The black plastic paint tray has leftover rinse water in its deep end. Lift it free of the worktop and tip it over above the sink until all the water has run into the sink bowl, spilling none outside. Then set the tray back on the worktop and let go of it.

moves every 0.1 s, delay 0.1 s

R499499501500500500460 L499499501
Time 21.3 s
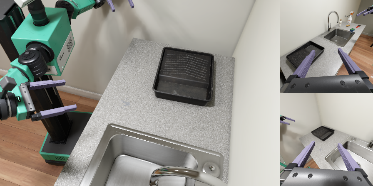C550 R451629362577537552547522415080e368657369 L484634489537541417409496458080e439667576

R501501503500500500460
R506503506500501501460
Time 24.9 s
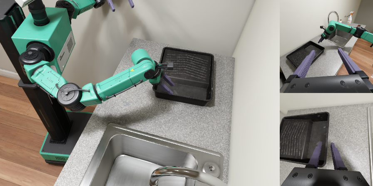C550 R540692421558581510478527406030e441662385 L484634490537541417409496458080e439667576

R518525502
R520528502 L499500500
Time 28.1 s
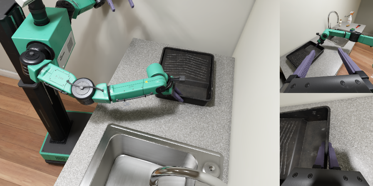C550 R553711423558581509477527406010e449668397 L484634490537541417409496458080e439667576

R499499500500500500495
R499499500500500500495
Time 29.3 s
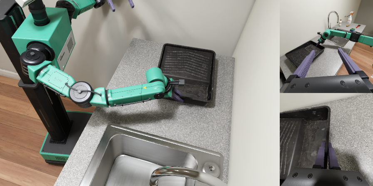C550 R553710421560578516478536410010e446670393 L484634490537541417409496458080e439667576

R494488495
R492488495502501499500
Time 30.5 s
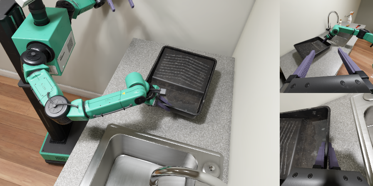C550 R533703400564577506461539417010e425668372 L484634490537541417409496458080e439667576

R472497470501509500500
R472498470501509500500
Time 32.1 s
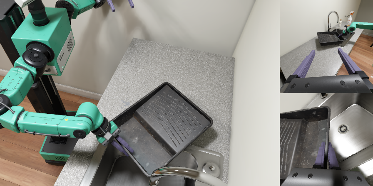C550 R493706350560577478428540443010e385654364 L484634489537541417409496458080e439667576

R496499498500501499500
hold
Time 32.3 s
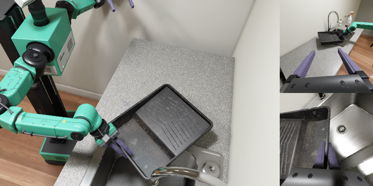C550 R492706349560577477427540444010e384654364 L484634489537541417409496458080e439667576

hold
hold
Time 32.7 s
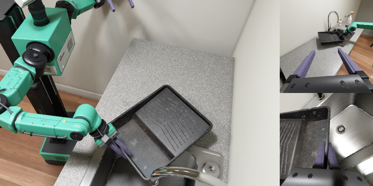C550 R492706349559577477427540444010e384654364 L484634489537541417409496458080e439667576

R500497503
hold
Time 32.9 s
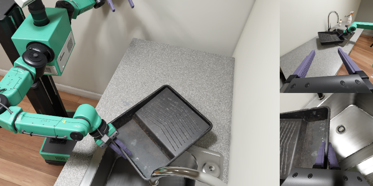C550 R492706349559577477427540444010e384654364 L484634489537541417409496458080e439667576

hold
R499498501
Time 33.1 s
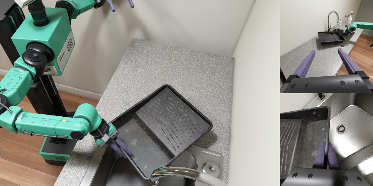C550 R492705349560577477427540444010e384654364 L484634489537541417409496458080e439667576

hold
hold
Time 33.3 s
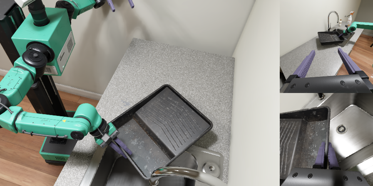C550 R492705349560577477427540444010e384654364 L484634489537541417409496458080e439667576

R499500502502500499500
R499502502504500499500
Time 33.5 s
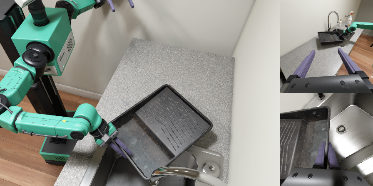C550 R492705349560577477427540444010e384654364 L484634489537541417409496458080e439667576

R499505503507500499500
R499508504509501499500
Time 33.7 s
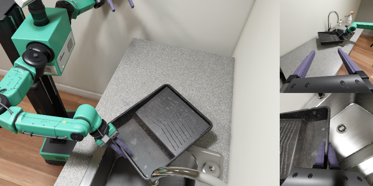C550 R492707349560578480427542446010e384654364 L484634489537541417409496458080e439667576

R500509504512501499500
R501510504514501499500
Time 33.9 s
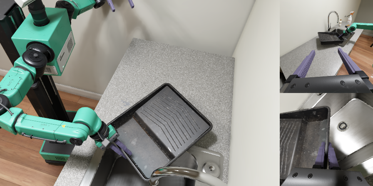C550 R492709350559579485427546450010e385655364 L484634489537541417409496458080e439667576

R501509503514502499500
R500508503513503499500
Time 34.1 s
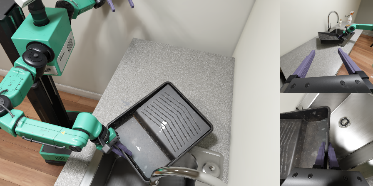C550 R492712351559580494426551455010e386656364 L484634489537541417409496458080e439667576

R501506503513503498500
R501504502513503497500
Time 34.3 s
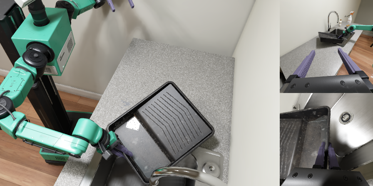C550 R493714351559580501426555462010e387656364 L484634489537541417409496458080e439667576

R501502501513503497500
R502501501512503496500
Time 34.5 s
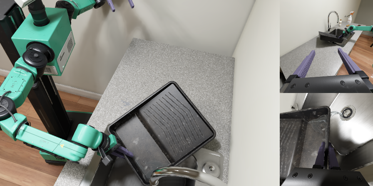C550 R493715351561579508426560470010e387657364 L484634489537541417409496458080e439667576

R503501502512503496500
R503501503512504496500
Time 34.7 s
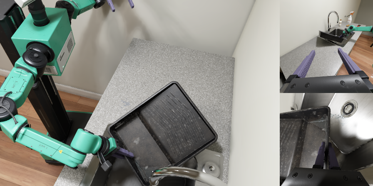C550 R494716352563576514427565477010e388658363 L484634489537541417409496458080e439667576

R503500503512504495500
R504498504512504494500
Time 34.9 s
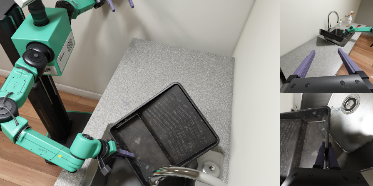C550 R495716352565574518428567484010e388658363 L484634489537541417409496458080e439667576

R504495504511504494500
R504493504511504495500
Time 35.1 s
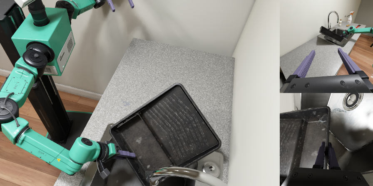C550 R496716353569568524431572494010e388659363 L484634489537541417409496458080e439667576

R505489505512504495500
R506486507512504494500
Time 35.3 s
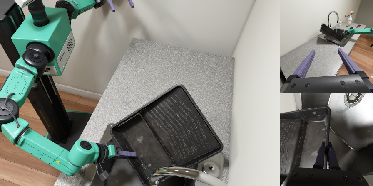C550 R497714353572564527433574503010e388659363 L484634489537541417409496458080e439667576

R507484509513504493500
R507483510514504492500
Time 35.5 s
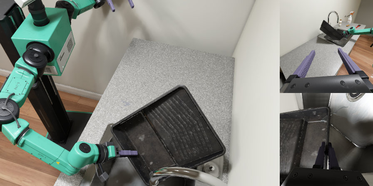C550 R499711355576558531437577512010e388659363 L484634489537541417409496458080e439667576

R507482510515505491500
R507482510515505491500
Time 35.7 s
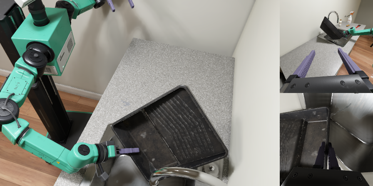C550 R501708357580549534442578523010e387659364 L484634489537541417409496458080e439667576

R506484509514504491500
R505485508513504491500
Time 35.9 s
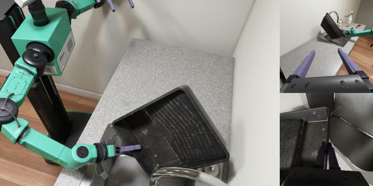C550 R502704359584540536448578534010e386659364 L484634489537541417409496458080e439667576

R504488506512504493500
R502490504509503495500
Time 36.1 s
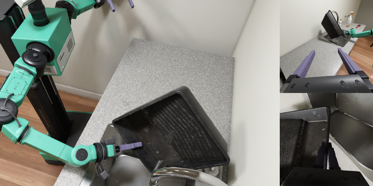C550 R503702360587533537453578542010e386659364 L484634489537541417409496458080e439667576

R501493504506502496500
R500495503503501497500
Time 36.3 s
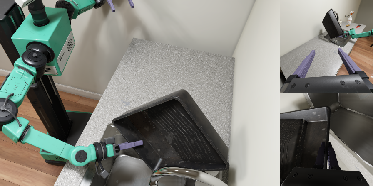C550 R504700361589526537458576550010e385659364 L484634489537541417409496458080e439667576

hold
R499498501500500499500
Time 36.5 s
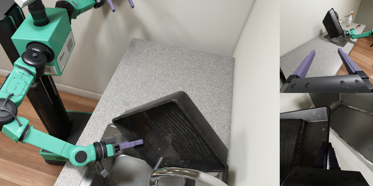C550 R504700361590524537459575551010e385659364 L484634489537541417409496458080e439667576

hold
hold
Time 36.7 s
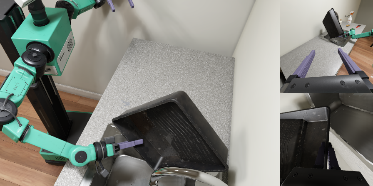C550 R504700361590524537459575552010e385659364 L484634489537541417409496458080e439667576

hold
hold
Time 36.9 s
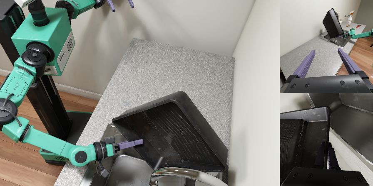C550 R504700361590524537459575552010e385659364 L484634489537541417409496458080e439667576

R498496499498499500500
R496495497495498502500
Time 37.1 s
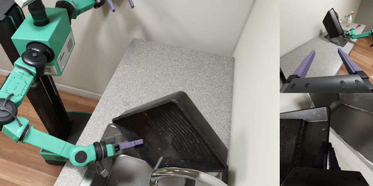C550 R504700361590524537459576551010e385659364 L484634489537541417409496458080e439667576

R494493496491497504500
R492491495487495506500
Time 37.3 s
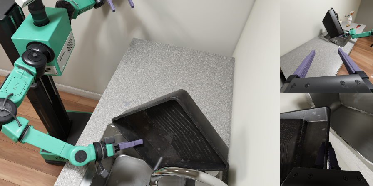C550 R504699361589527537457576548010e385659364 L484634489537541417409496458080e439667576

R491489495483492508500
R492490496480491510500
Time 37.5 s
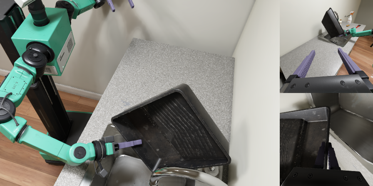C550 R502697359584538537449578535010e385657364 L484634489537541417409496458080e439667576

R493493499479491510500
R493495502478490509500
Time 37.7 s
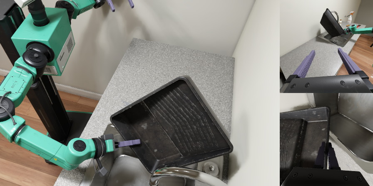C550 R500696358578551536440578519010e386656364 L484634489537541417409496458080e439667576

R494495505477490508500
R495496506476491507500
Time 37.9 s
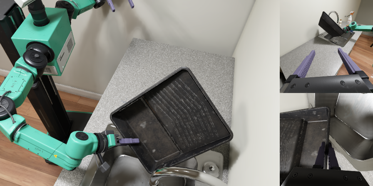C550 R499695358573560533435576505010e387656364 L484634489537541417409496458080e439667576

R497496506477490505500
R499497506477490504500
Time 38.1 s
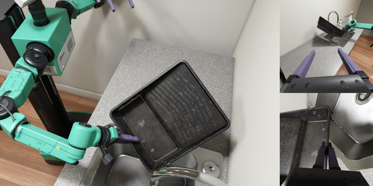C550 R498695360565572524430569482010e390656363 L484634489537541417409496458080e439667576

R500500504478489503500
R503503505479488502500
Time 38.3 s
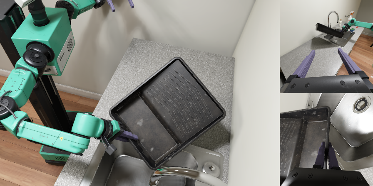C550 R498695361560578515429561465010e391657363 L484634489537541417409496458080e439667576

R512506515481485501500
R522508528484483500500
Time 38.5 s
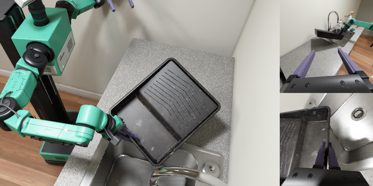C550 R499696361558581510431555453010e393657363 L484634489537541417409496458080e439667576

R532508539488484499500e538513503
R539506547491485498500e544511507
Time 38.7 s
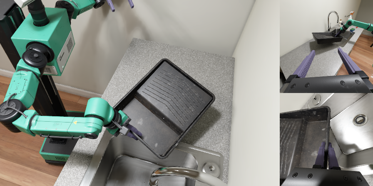C550 R505698368556583506439545434010e403662364 L484634489537541417409496458080e439667576

R541504550493486498500e548508512
R541503550494487498500e548509517
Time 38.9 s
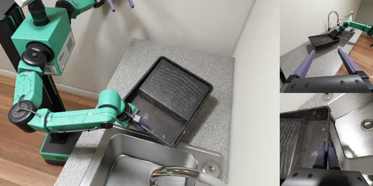C550 R514700379555583506447540425010e414664366 L484634489537541417409496458080e439667576

R540503550496488497500e549508522
R541502550496488497500e548505527
